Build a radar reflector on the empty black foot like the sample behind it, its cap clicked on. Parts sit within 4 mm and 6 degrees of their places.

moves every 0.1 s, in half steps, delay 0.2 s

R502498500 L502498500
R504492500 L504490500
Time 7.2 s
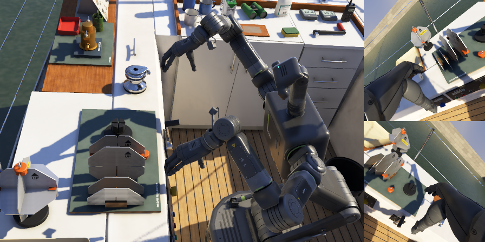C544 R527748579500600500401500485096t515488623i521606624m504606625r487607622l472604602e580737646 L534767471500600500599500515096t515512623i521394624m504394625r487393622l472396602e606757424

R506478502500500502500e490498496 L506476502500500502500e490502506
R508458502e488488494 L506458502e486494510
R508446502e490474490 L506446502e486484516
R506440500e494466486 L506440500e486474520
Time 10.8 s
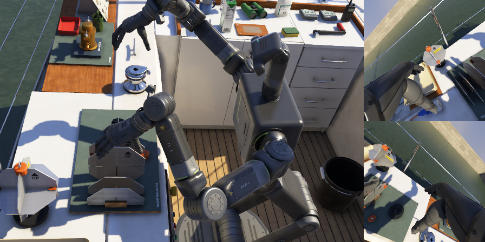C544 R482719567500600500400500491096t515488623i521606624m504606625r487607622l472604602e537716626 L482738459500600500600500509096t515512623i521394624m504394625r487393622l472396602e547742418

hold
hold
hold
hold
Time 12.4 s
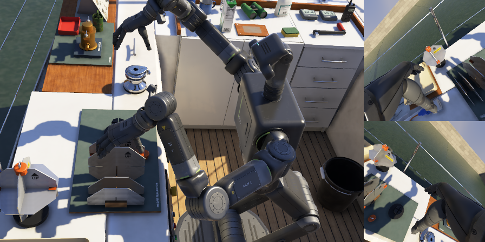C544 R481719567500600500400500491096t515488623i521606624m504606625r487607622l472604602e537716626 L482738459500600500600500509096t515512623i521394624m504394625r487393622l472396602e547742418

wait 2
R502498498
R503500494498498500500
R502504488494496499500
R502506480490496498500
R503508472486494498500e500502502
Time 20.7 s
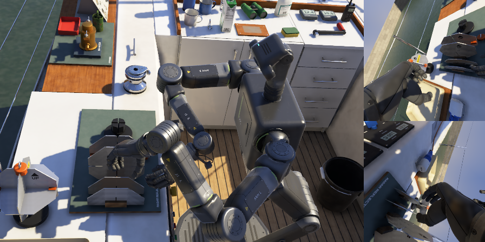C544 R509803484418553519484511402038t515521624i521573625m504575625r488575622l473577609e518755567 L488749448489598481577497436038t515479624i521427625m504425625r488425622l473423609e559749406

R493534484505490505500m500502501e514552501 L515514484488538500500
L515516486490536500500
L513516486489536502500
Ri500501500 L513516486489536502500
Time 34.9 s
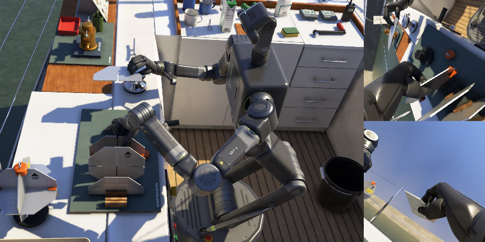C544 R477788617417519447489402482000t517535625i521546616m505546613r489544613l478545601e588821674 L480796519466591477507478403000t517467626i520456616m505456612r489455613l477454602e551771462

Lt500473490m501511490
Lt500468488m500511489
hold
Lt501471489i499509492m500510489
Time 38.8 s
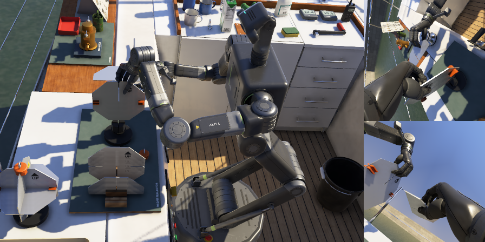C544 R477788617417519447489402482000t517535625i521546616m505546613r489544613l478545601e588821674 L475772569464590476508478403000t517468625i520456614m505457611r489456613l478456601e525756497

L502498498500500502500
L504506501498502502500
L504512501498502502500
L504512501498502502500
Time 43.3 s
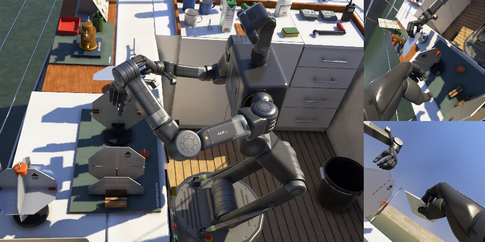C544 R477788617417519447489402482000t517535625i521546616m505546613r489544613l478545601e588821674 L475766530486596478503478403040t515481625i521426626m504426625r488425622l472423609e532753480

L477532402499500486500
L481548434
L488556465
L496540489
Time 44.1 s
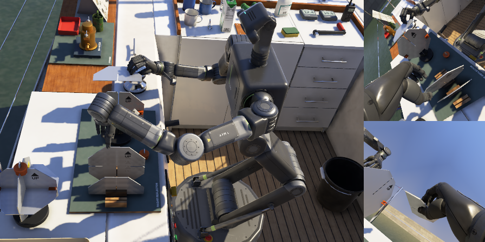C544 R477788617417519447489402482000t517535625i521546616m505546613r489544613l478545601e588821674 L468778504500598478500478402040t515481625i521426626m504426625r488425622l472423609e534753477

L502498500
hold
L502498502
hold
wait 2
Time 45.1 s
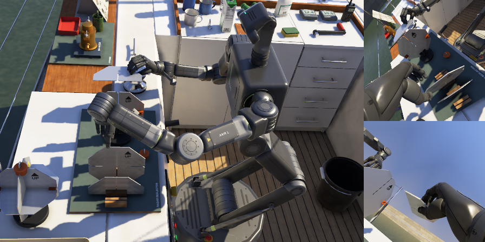C544 R477788617417519447489402482000t517535625i521546616m505546613r489544613l478545601e588821674 L468779504500597478500478403040t515481625i521426626m504426625r488425622l472423609e534753478

L502554498
L502548498
L502528500
L502510500
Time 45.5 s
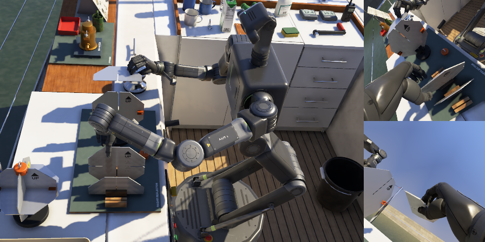C544 R477788617417519447489402482000t517535625i521546616m505546613r489544613l478545601e588821674 L468791504500597477500477403040t515481625i521426626m504426625r488425622l472423609e535760476

hold
hold
R502498500 Lt501491500i500506500m500508501r500507500l500507500
Lt502480500i501509500m500510500r499511500l500515499
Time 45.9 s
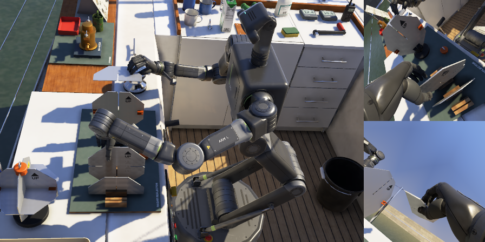C544 R477788617417519447489402482000t517535625i521546616m505546613r489544613l478545601e588821674 L468795504500597477500477403040t515481625i521426626m504426625r488425622l472423609e536763476

Li501517496m500516494r499515496l500515499
Li500517495m500516493r500516494l502515497
Lt500493499i499516494m501515492r502514494l504513496
Lt500491498i498515493m501514491r502512496l505513495
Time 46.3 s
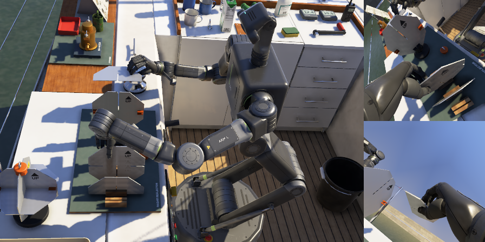C544 R477788617417519447489402482000t517535625i521546616m505546613r489544613l478545601e588821674 L468795504500597477500477403010t517465625i522440624m504440622r487439619l472439609e536763476

Lt500487496i498514492m501512491r501510497l504509495
Lt500485494i498514491m500511491
Lt499484494i498514491m501512490l501502498
Lt499480493i497513491m501512489
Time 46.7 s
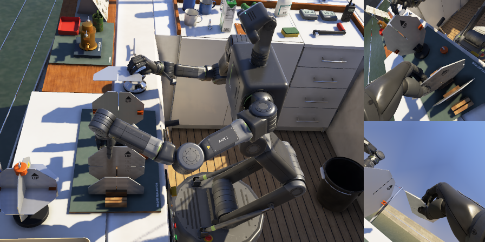C544 R477788617417519447489402482000t517535625i521546616m505546613r489544613l478545601e588821674 L468795504500597477500477403000t516465626i522453619m505454614r488455614l478454602e536763476

Lt500474491m501511489
Lt500469488m501511488
Lt500467487m501511489
hold
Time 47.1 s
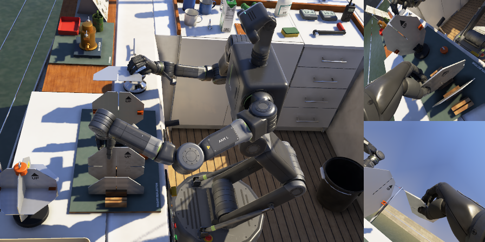C544 R477788617417519447489402482000t517535625i521546616m505546613r489544613l478545601e588821674 L468795504500597477500477403000t516467626i521456617m505456611r489456613l478455601e536763476

Lt499482494i499507494m501508491
Lt502470487i499509493m500511489
hold
hold
hold
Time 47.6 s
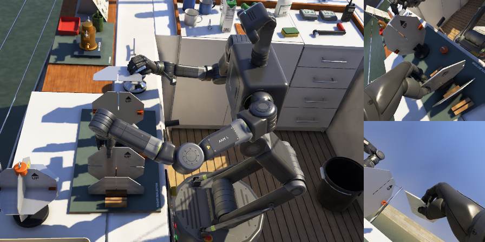C544 R477788617417519447489402482000t517535625i521546616m505546613r489544613l478545601e588821674 L468795504500597477500477403000t515467625i521456616m505456610r489456613l478455601e536763476

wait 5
L502474500
L502452500
L502436500
L504436503500498500500
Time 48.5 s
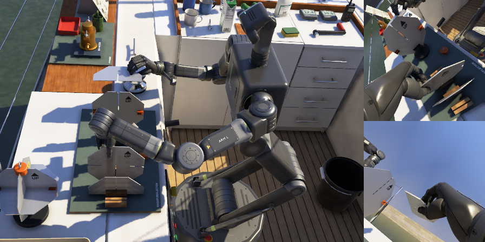C544 R477788617417519447489402482000t517535625i521546616m505546613r489544613l478545601e588821674 L468793504500597477500477403000t515467625i521456616m505456610r489456613l478455601e536762476

L501426504503490496500
L499416508503480492500e489446514
L497416516503470492500e489450516
L500422524503464494500e494460511
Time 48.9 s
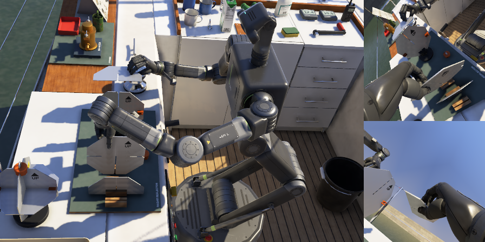C544 R477788617417519447489402482000t517535625i521546616m505546613r489544613l478545601e588821674 L468779505502598479504478402000t515467625i521456616m505456610r489456613l478455601e534756477

L500432533502462498500
L500438535500460500500
L501442537500460500500
L501442537500460500500
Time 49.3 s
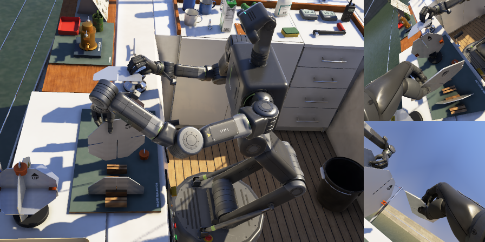C544 R477788617417519447489402482000t517535625i521546616m505546613r489544613l478545601e588821674 L467765510510598482527480406000t515467625i521456616m505456610r489456613l478455601e532747479

L501440537500460500500
L501442537500460500500
L503442539500460500500
L501444537500460500500
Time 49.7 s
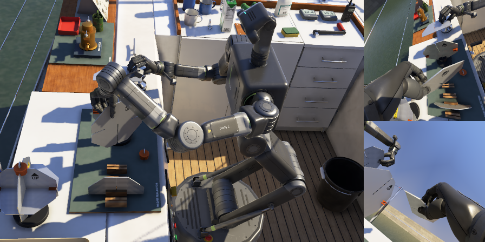C544 R477788617417519447489402482000t517535625i521546616m505546613r489544613l478545601e588821674 L467754517515598485552479417000t515467625i521456616m505456610r489456613l478455601e532742481

L501442537500460500500
L502444535500460500500
L502442535500460500500
L503442537500460500500
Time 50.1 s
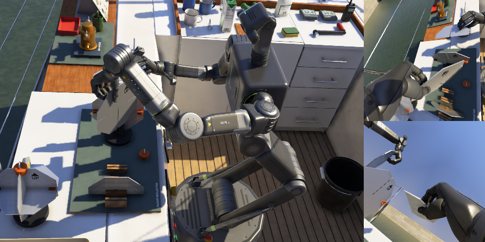C544 R477788617417519447489402482000t517535625i521546616m505546613r489544613l478545601e588821674 L467743525518598490573479435000t515467625i521456616m505456610r489456613l478455601e531736485

L503444539500462500500
L502450543502462500500
L503460553502460500500e497462538
L502472565500460500500e498468542
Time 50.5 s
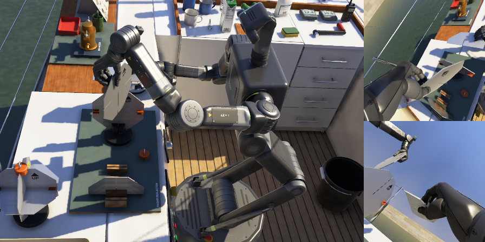C544 R477788617417519447489402482000t517535625i521546616m505546613r489544613l478545601e588821674 L467732533521598495588479457000t515467625i521456616m505456610r489456613l478455601e530728491

L502482578500460500500e497468548
L503490586502462500500e501462549
L504496578502466502500e505464541
L504498560502474500500e503476539
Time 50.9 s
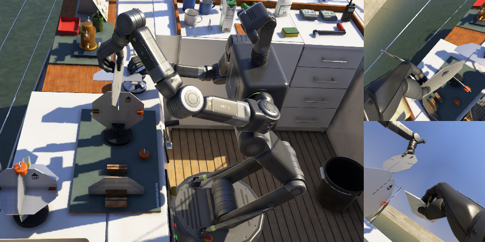C544 R477788617417519447489402482000t517535625i521546616m505546613r489544613l478545601e588821674 L467728547521598501596479483000t515467625i521455616m505456610r489456613l478455601e529721500

L502496533502484500500e502490525
L502496511502494500500e500496510
hold
hold
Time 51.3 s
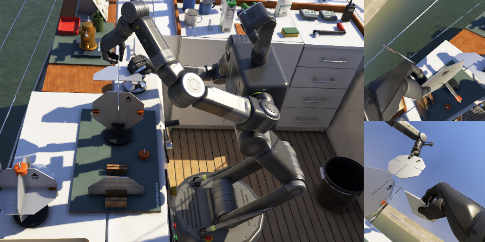C544 R477788617417519447489402482000t517535625i521546616m505546613r489544613l478545601e588821674 L468728559520598505598480499000t515467625i521455616m505456610r489456613l478455601e530716507

hold
hold
hold
hold
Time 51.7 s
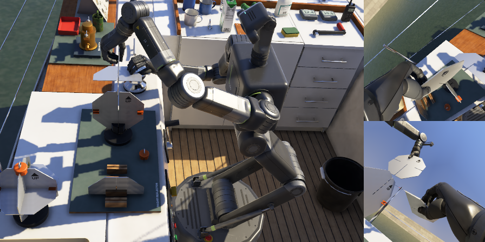C544 R477788617417519447489402482000t517535625i521546616m505546613r489544613l478545601e588821674 L468728558520598505598480498000t515467625i521455616m505456610r489456613l478455601e530716507

hold
L502502498500500498500
L500510500501502496500
L500516502
L502516502
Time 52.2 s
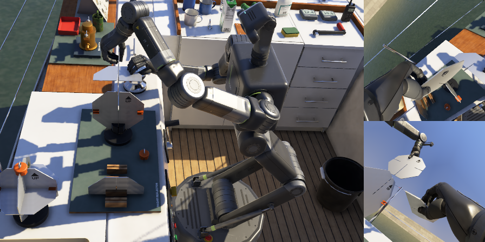C544 R477788617417519447489402482000t517535625i521546616m505546613r489544613l478545601e588821674 L468728558521598505598479498000t515467625i521455616m505456610r489456613l478455601e530716507

L502516498
L503518496
L503522496
L504530499
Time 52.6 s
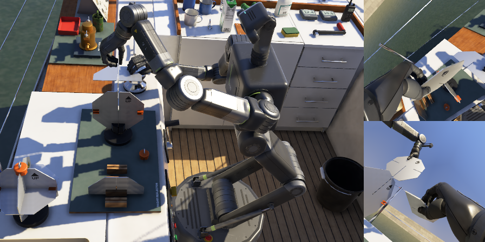C544 R477788617417519447489402482000t517535625i521546616m505546613r489544613l478545601e588821674 L467732559522597505598478497000t515467625i521455616m505456610r489456613l478455601e529718507

L504544501
L502556500
L502564498
L502564498
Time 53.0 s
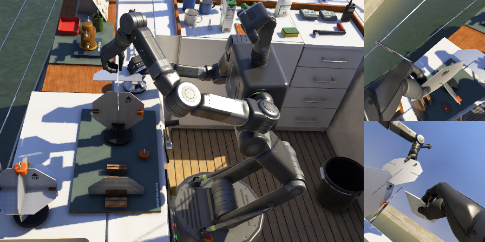C544 R477788617417519447489402482000t517535625i521546616m505546613r489544613l478545601e588821674 L467740559522597505598478498000t515467625i521455616m505456610r489456613l478455601e527723504

L504558499e498532479
L504550499e499524484
L502540498
L502534498
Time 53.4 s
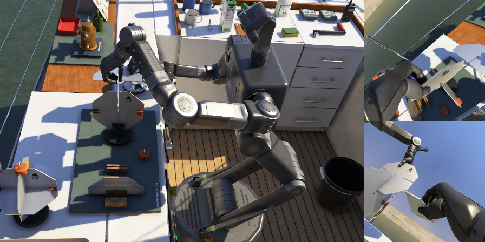C544 R477788617417519447489402482000t517535625i521546616m505546613r489544613l478545601e588821674 L467754559522597505598478498000t515467625i521455616m505456610r489456613l478455601e526731499

L502542498
L502546498
L502552498
L502550500
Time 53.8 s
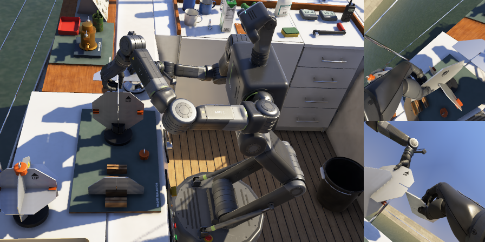C544 R477788617417519447489402482000t517535625i521546616m505546613r489544613l478545601e588820674 L467762560522597505598478497000t515467625i521455616m505456610r489456613l478455601e526736497

L504544501
L502536498
L502526498
L502522498
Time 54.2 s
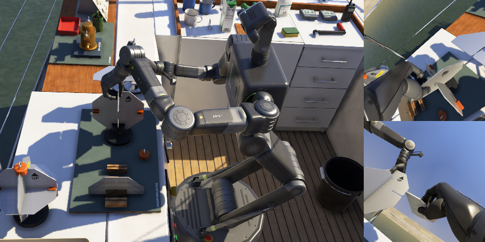C544 R477788617417519447489402482000t517535625i521546616m505546613r489544613l478545601e588820674 L467773560522597505598478498000t515467625i521455616m505456610r489456613l478455601e526742495

L502524498
L503530496e501512492
L502532498
L502530498
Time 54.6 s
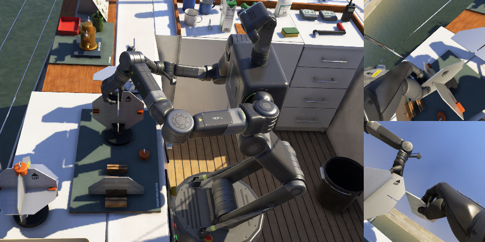C544 R477788617417519447489402482000t517535625i521546616m505546613r489544613l478545601e588820674 L467779560522597505598478498000t515467625i521456616m505456610r489456613l478455601e526745494

L502518498
L502506498
hold
hold
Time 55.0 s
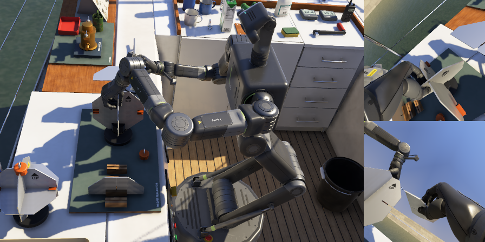C544 R477788617417519447489402482000t517535625i521546616m505546613r489544613l478545601e588821674 L467784560522597505598478498000t515467625i521456616m505456610r489456613l478455601e526748493

L502500498t501484495i499505497m500506495
Lt500499500i500500501m500501500
Lt500501500i501499500m500499500r500499500l500499500
Lt500501500i502498501m500498501r500498500l500498500
Lt500501500i501498500m500497501r499497500l499497501
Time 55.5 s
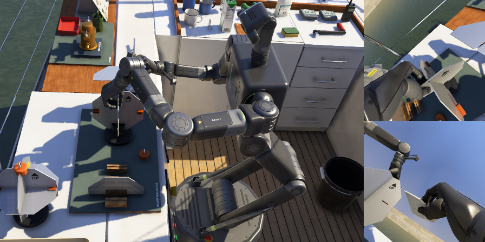C544 R477788617417519447489402482000t517535625i521546616m505546613r489544613l478545601e588821674 L467784560522597505598478497000t515468625i519456616m505456610r489456613l478455601e526748493

L503494496t500502499i500496501m500496502r499495501l499496502
L503472496498500500500t500510499i501482506m500483509r499486505l497485505
L505444497494500501500t500512499i500475507m500477510r499481507l497481506
L505428497493498503500i500479506m499481509r500484506
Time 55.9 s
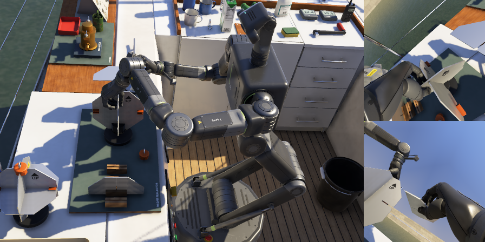C544 R477788617417519447489402482000t517535625i521546616m505546613r489544613l478545601e588821674 L467784560522597505597478498002t515470625i521453617m505453611r488453613l477452602e526748493

L507424493493498503500t500504500m499488506r500486503l498486502
L514432480491506504500m499494504r500490501l498490501
L522442467488514508500r500493501l499492501
L534472449486522512500i500499500m500498501e523478449
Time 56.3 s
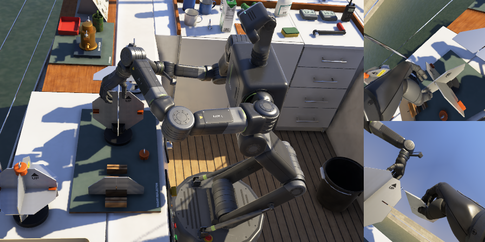C544 R477788617417519447489402482000t517535625i521546616m505546613r489544613l478545601e588821674 L468772559521598502598479499038t515481624i521427625m504430623r487432621l474431608e526741495

L542498438483528513500e530494432
L545516433481530515500
L545520433481530515500
L545520433481530515500
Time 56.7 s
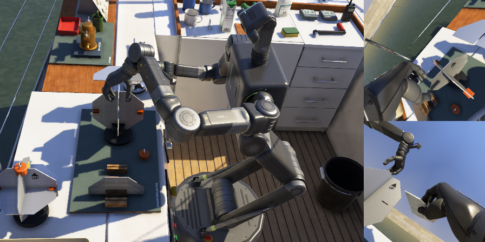C544 R477788617417519447489402482000t517535625i521546616m505546613r489544613l478545601e588821674 L473766550513599490598486487040t515481625i521426625m504426625r487425622l473423609e530737486

L546520435481530515500
L547520433481530515500
L547518433481530515500
L544520435481530515500
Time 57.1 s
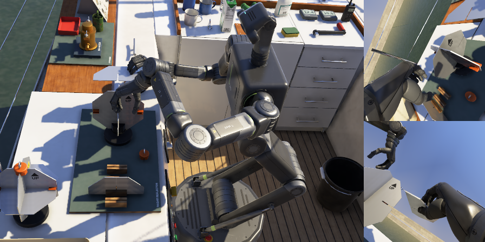C544 R477788617417519447489402482000t517535625i521546616m505546613r489544613l478545601e588821674 L481770536498597475595494468041t515481625i521426625m504426625r487425622l473423609e539741471

L542522436481530515500
L541528440481530515500
L538532446481530515500e581518444
L533538451481532517500e581516454
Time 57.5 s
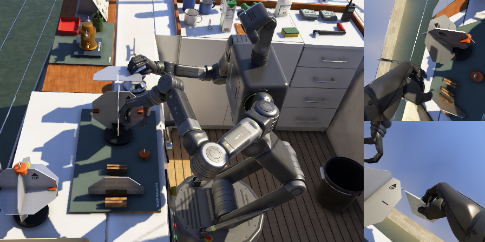C544 R477788617417519447489402482000t517535625i521546616m505546613r489544613l478545601e588821674 L489774522481592465586498449041t515481625i521426625m504426625r487425622l473423609e552745457

L530544457481530517500
L527550462481530515500
L524554466481530515500
L522556467481530515500
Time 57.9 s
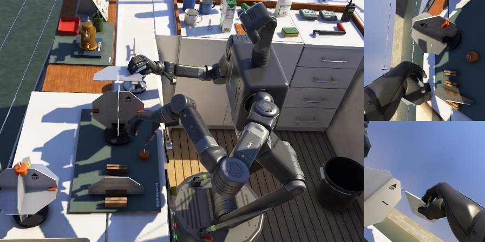C544 R477788617417519447489402482000t517535625i521546616m505546613r489544613l478545601e588821674 L495782512462583459573500432041t515481625i521426625m504426625r487425622l473423609e568749447

R500500500 L520558469481530515500
R503508494 L517558471481530515500
R504516489500500502500 L517560471481530517500
R505522485 L519560471481530517500
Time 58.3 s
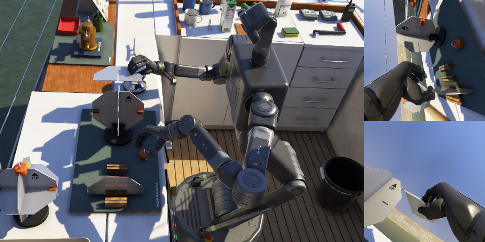C544 R477788617417519447489402482000t517535625i521546616m505546613r489544613l478545601e588821674 L499793505445572458558497418041t515481625i521426625m504426625r487425622l473423609e584753442

R505522485 L519560471481530515500
R507524485500498502500 L517558471481530515500
R505524485 L517558471481530515500
R505524485500498502500 L515548474483526513500
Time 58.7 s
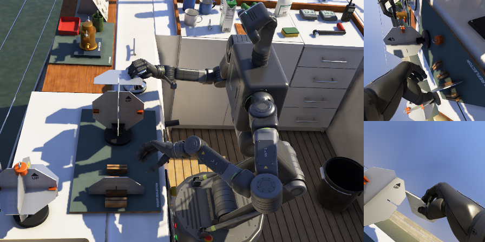C544 R478792614417518447490402482000t517535625i521546616m505546613r489544613l478545601e590823670 L502804499429560463540491409041t515481625i521426625m504426625r487425622l473423609e596754440

R504522487 L512540480488520510500
R503514492 L506522489493512505500
hold
hold
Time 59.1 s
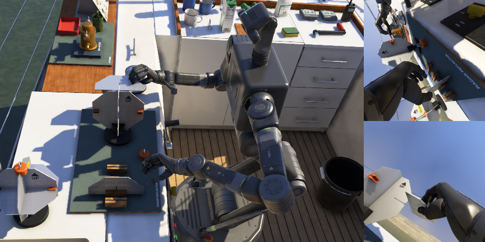C544 R479797611418517446492402482000t517535625i521546616m505546613r489544613l478545601e591825666 L505814494418548471524483404041t515481625i521426625m504426625r487425622l473423609e603754439

hold
hold
hold
R497500504 L495498503
R497500506 L495500505
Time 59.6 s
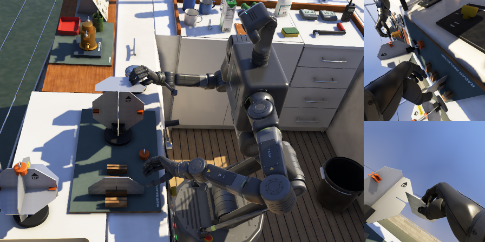C544 R479797610418517446492402482000t517535625i521546616m505546613r489544613l478545601e592825665 L505815493417548472522482404041t515481625i521426625m504426625r487425622l473423609e604754439

hold
R498500502
hold
hold
